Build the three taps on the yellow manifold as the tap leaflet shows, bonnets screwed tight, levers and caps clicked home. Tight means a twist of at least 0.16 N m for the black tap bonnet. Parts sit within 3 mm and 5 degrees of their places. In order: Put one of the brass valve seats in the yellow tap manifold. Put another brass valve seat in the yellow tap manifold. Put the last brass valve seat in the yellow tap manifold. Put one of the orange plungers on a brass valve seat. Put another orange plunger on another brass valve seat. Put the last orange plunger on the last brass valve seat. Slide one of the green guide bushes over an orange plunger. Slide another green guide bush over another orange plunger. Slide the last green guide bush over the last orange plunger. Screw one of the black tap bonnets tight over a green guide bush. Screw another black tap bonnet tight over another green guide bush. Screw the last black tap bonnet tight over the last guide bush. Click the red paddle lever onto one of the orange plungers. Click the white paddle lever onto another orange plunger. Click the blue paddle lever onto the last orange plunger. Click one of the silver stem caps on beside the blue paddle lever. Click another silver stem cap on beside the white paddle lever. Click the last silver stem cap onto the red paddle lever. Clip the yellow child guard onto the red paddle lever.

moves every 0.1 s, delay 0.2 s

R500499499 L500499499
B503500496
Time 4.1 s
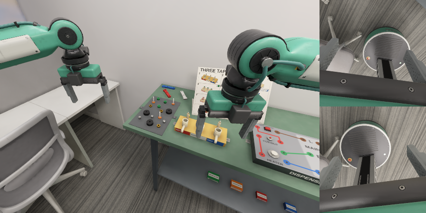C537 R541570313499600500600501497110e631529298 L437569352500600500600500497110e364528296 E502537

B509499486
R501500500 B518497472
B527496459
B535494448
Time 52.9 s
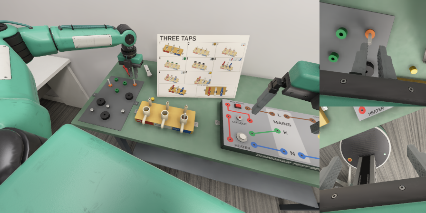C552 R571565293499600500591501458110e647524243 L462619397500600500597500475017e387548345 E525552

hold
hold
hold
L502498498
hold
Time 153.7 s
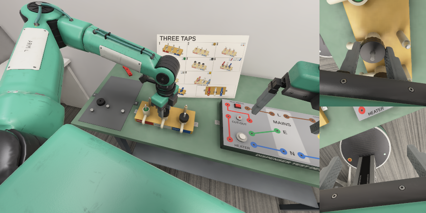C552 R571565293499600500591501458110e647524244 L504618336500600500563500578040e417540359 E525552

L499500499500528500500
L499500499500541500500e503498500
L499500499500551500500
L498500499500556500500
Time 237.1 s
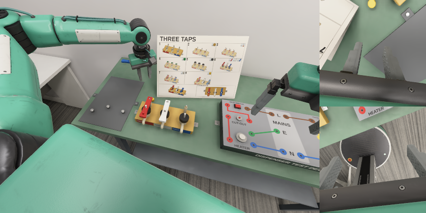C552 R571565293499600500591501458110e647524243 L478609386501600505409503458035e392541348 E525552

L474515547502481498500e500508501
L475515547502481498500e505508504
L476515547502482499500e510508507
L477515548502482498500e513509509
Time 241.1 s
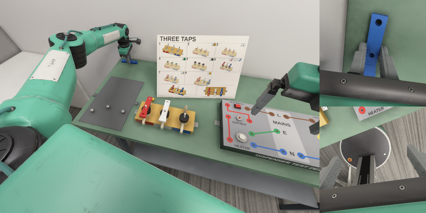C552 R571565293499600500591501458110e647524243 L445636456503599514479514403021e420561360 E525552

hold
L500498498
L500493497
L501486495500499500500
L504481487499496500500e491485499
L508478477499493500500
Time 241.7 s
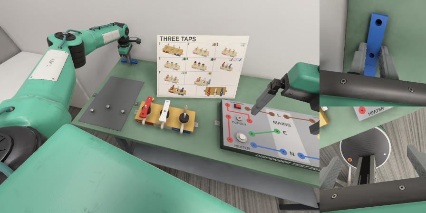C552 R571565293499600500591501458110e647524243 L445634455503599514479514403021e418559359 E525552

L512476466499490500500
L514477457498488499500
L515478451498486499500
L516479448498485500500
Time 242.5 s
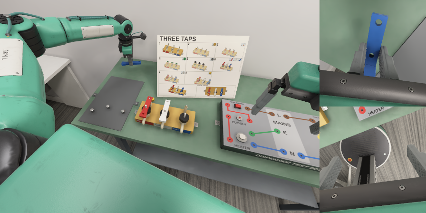C552 R571565293499600500591501458110e647524243 L457616421499599512516512402021e394543349 E525552

L517486448498485500500
L518487448499485500500
L519488448499484500500e497493497
L521489448499484500500e502491500
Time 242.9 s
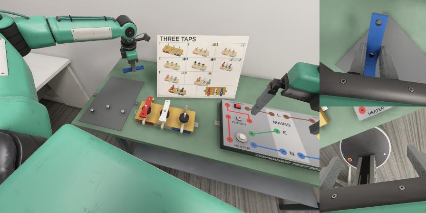C552 R571565293499600500591501458110e647524243 L465611399497599510537511408021e388541345 E525552

L522490450499485501500
L524492450499485501500
L526492452499485500500
L528493453499485500500
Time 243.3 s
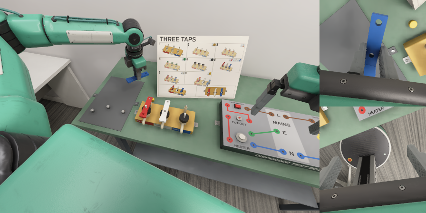C552 R571566293499600500591501458110e647524244 L474607378494599509557511419021e389538345 E525552

L531495455499484501500e530489515
L533497457499484501500e535486516
L536497459500485501500
L538499461500485500500
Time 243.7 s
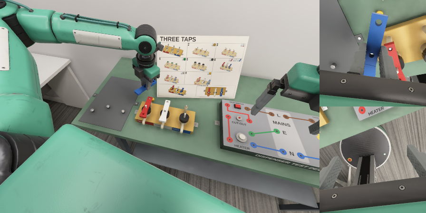C552 R571566293499600500591501458110e647524244 L487605359492599506574511434021e400534351 E525552

L540500463500485500500
L542501466500485501500e556490514
L545502470501484501500
L545503473501484500500
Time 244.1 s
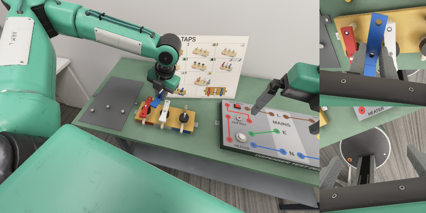C552 R571566293499600500591501458110e647524243 L504605343489599505587512452021e422529358 E525552

L541504478501486500500
L534505484501489500500
L524504489500492500500
L514503494500495500500e518500500
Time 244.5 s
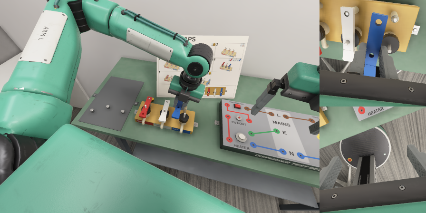C552 R571566293499600500591501458110e647524244 L522607334487599504595514471021e444529360 E525552

L505501497
hold
hold
hold
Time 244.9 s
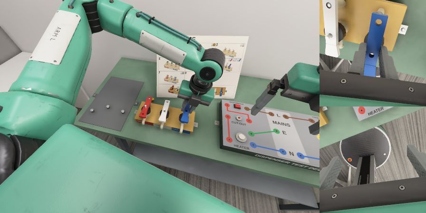C552 R571566293499600500591501458110e647524243 L526608332487599503596514475021e449528360 E525552

hold
hold
L498500500
L498500501
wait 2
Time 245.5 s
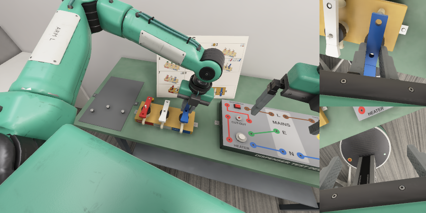C552 R571566293499600500591501458110e647524243 L526608333487599503596514475021e448529360 E525552

hold
L498500499500499499500
L498501499501498499500
L498503499
L499504498
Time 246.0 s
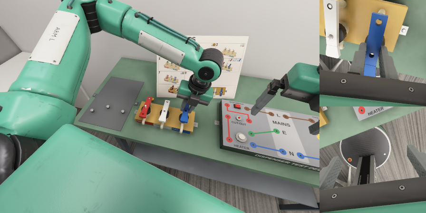C552 R571566293499600500591501458110e647524243 L525609333487599503596513477021e448529360 E525552

L499504499
L499504499
L499504499
L499505499
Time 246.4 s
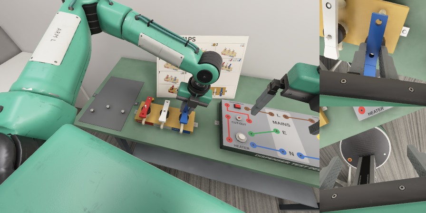C552 R571566293499600500591501458110e647524243 L525611333487599504596513477021e448530360 E525552

L499505500
L500504500
L500504500
L499504499
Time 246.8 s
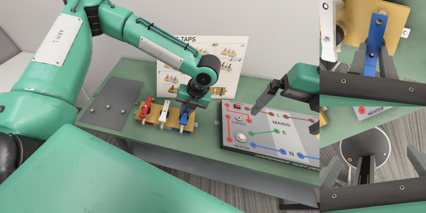C552 R571566293499600500591501458110e647524243 L525613333487599503596513477021e448531361 E525552

L499504499
L499504499
L499504499
L499502499
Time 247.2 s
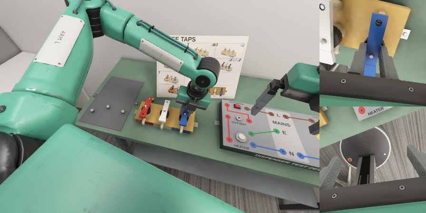C552 R571566293499600500591501458110e647524244 L525615333488599504596513477021e449532361 E525552

hold
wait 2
L498503499
L498506499
L499508499
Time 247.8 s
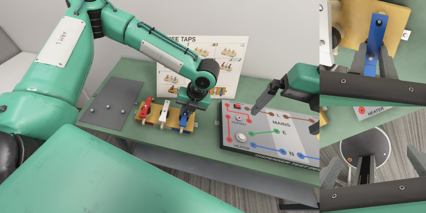C552 R571566293499600500591501458110e647524243 L525616333487599504596513477021e449533361 E525552

L499511499
L499511499
hold
L498511499
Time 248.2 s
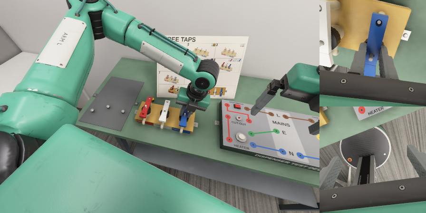C552 R571566293499600501591501458110e647524244 L526617333488599504596513477021e450534362 E525552

hold
L498511499
hold
hold
L498513499
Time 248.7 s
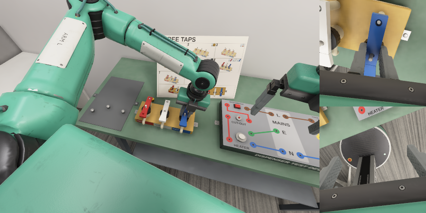C552 R571566294499600500591501458110e647525244 L526617333487599504596513477021e450534362 E525552

L498514499
L498514499
hold
hold
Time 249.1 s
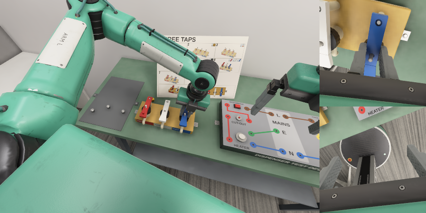C552 R571566294499600501591501458110e647525244 L526617334488599504596512477021e450534362 E525552

L498510499
L498506499
L498503499e501500500
L498500499e502497499
L498499499
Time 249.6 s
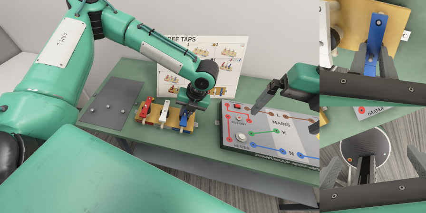C552 R571566294499600500591501458110e647524244 L525617333488599504596512477021e449533361 E525552

hold
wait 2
L499499499500499501511
hold
hold
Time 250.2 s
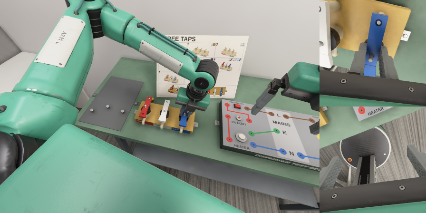C552 R571565293499600500591501458110e647524243 L525617333488599504596512477021e449532361 E525552

L499499499
L499494499
L499485499
L497478500
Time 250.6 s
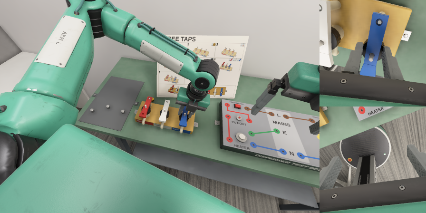C552 R571565293499600500591501458110e647524243 L525616333487599504597513477032e449532361 E525552

L492475501
L485476502499500499500
L475479504
L466483507499500498494
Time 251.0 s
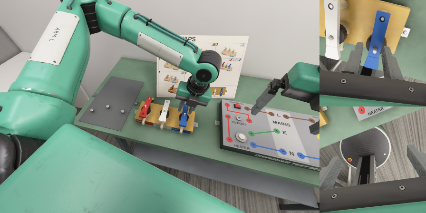C552 R571565293499600500591501458110e647524243 L523607333488599504597513477032e443528360 E525552

L459487508e450497494
L455492509500501498500e446500491
L454496509500501498500e443506489
L454500509499500498500e443511486
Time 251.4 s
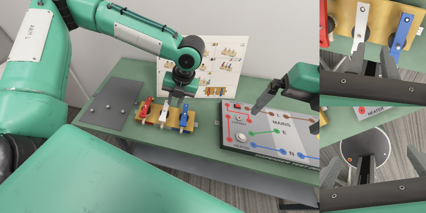C552 R571565293499600500591501458110e647524243 L508601336490599503597510477026e423526357 E525552

L453505509499500498500e444514482
L453510509499500498500e445518479
L455515509499500498500e448521477
L455521509500500498500
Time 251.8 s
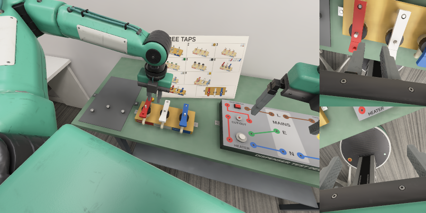C552 R571566293499600500591501458110e647524243 L488602341494600502597506476026e398532349 E525552

L455526509500501498500
L456530509499500498500
L458533509499500498500
L463532508
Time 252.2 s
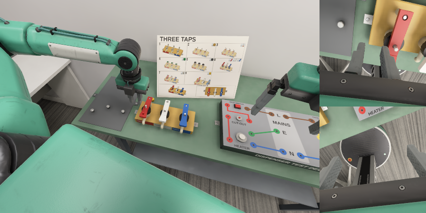C552 R571566293499600500591501458110e647524244 L469612345498600501597502476026e376544336 E525552

L472529505500500499500
L483523503
L492515501
L497507500
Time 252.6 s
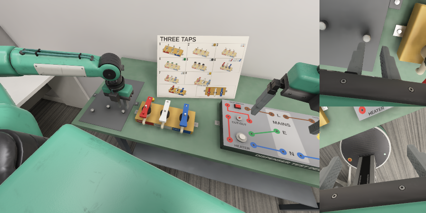C552 R571566294499600500591501458110e648524244 L455626348500600500597500476026e366551326 E525552

hold
hold
hold
hold
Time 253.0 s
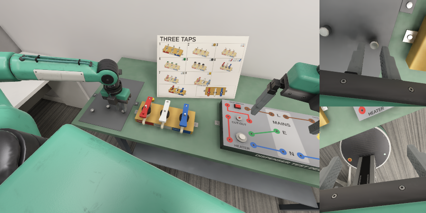C552 R571566294499600500591501458110e648524244 L453629349500600500597500476026e366552325 E525552

hold
L502499498
hold
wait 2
L501503500
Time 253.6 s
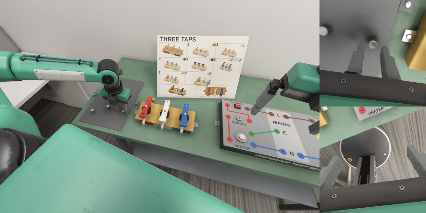C552 R571566294499600500591501458110e647524244 L453629348500600500597500476026e366552326 E525552

L501508500
L501511500
L500510500e503497504
L500508499
L500504499
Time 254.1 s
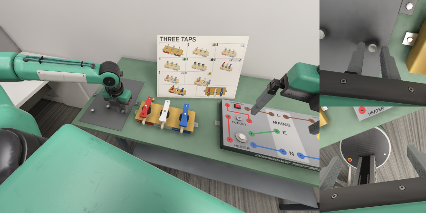C552 R571566294499600500591501458110e647524244 L454633349500600500597500476026e367552327 E525552

L500502499
hold
hold
L500499499500500500482
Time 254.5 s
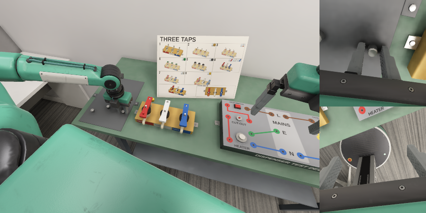C552 R571566293499600500591501458110e648524244 L454635349500600500597500476026e368552328 E525552

hold
hold
hold
hold
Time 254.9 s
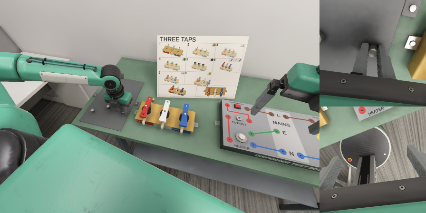C552 R571566294499600500591501458110e648524244 L454635349500600500597500476015e368552327 E525552

hold
L502492499
L504484498
L509476496
L515470494
L525466493
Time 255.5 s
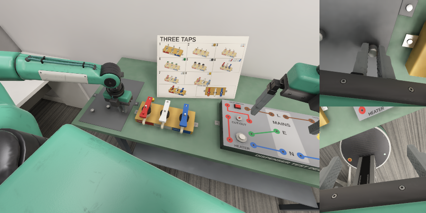C552 R571566293499600500591501458110e648524244 L455630349500600500597500476015e368551328 E525552

L533464491
L538464489e532477528
L539466488
L540471489
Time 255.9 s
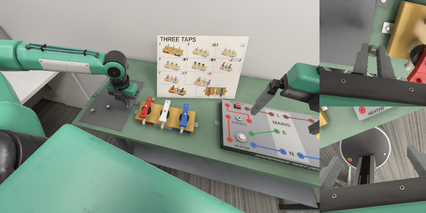C552 R571566294499600500591501458110e648524244 L466616346500600500597500476015e377544337 E525552

L540478489
L539485489
L539490489e544482521
L540495489e546485520
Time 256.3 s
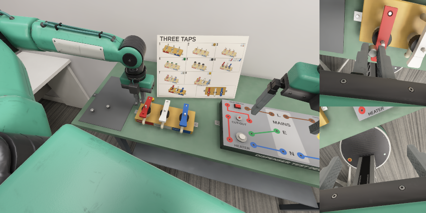C552 R571565293499600500591501458110e647524244 L484605342500600500597500476015e394535348 E525552

L540499489501500500500
L540504489
L539506489
L539507489
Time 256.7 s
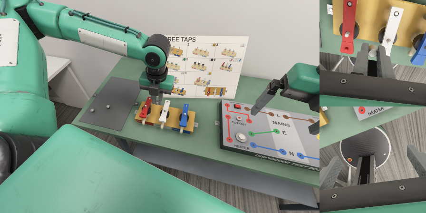C552 R571566293499600500591501458110e647524244 L501604337499600500597501476015e414530356 E525552

L538507490e544499509
L534507491e540500506
L528507492e533502504
L519505494
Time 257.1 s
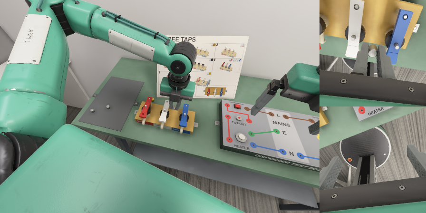C552 R571566293499600500591501458110e647524243 L518607333499600500597501476015e434530360 E525552

L510503497
L504500498
hold
hold
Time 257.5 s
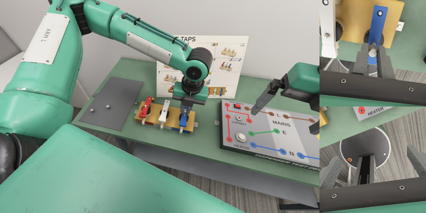C552 R571566293499600500591501458110e647524243 L525609331500600500597500476015e440530361 E525552

hold
hold
hold
L498500500
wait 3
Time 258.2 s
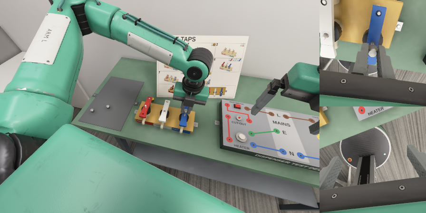C552 R571566293499600500591501458110e647524243 L525609331500600500597500476015e440530361 E525552

L499500499
L499502499
L499503499
L499504499
L499504499
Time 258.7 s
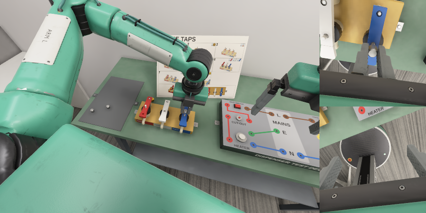C552 R571566293499600500591501458110e647524243 L525610331500600500597500476015e440531361 E525552

L499505499
L499506499
L499506499
L499504500
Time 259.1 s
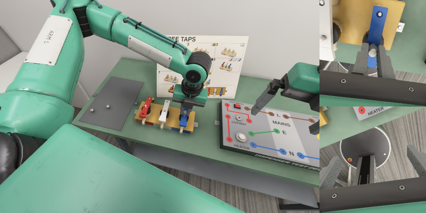C552 R571566293499600500591501458110e647524243 L525612331500600500597500476015e440532361 E525552

L499501499
hold
hold
hold
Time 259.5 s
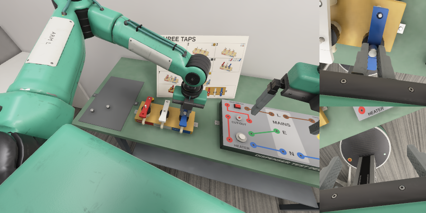C552 R571566293499600500591501458110e647524243 L525613331500600500597500476015e441533361 E525552

L499503499
L499506499
L499508499
L499511499
L499512500
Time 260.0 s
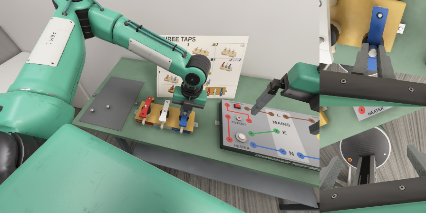C552 R571566293499600501591501458110e647524244 L525614332500600500597500476015e441534362 E525552

hold
hold
hold
L499508499
L499505499
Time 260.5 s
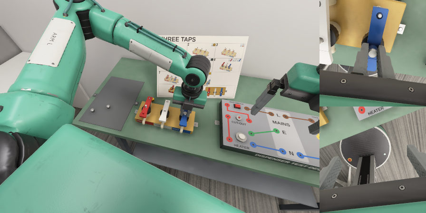C552 R571566294499600501591501458110e647524244 L525614332500600500597500476015e441534362 E525552

L499502499
L499500499
L499499499
hold
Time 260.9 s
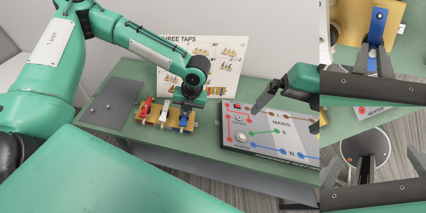C552 R571566293499600500591501458110e647524244 L525614331500600500597500476015e441534361 E525552

hold
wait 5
L499499499500500500510
L499499499500500500509
hold
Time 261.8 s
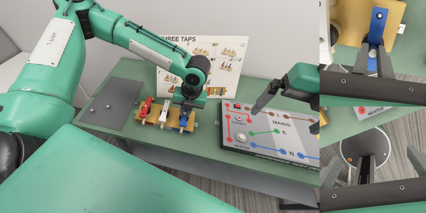C552 R571565293499600500591501458110e647524243 L525614331500600500597500476018e441534361 E525552

L499499500
L499496500
L499490499e498493499
L497485499e496490498
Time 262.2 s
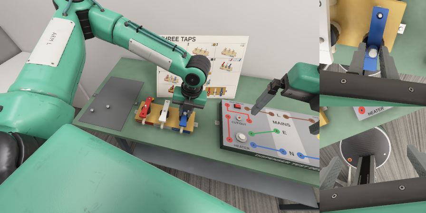C552 R571566293499600500591501458110e647524243 L525613331500600500597500476024e441534361 E525552

L493483501
L484484504
L474486506
L464489509500500500503
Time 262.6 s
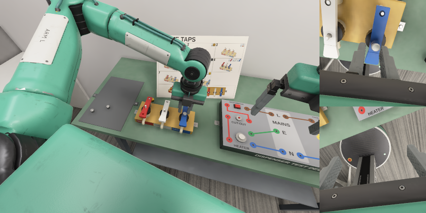C552 R571566293499600500591501458110e647524244 L521607332500600500597500476024e436530360 E525552

L456491511
L452494512e446503487
L451497512e445505484
L451500512e446509481
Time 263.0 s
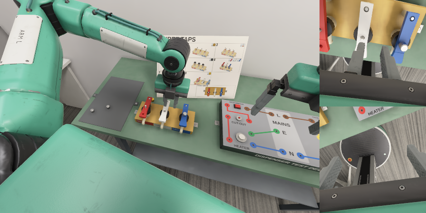C552 R571566293499600500591501458110e647524243 L504603337500600500597500476027e415530356 E525552

L452504512e447513479
L452508512500500500500e449516475
L452511512
L452515512
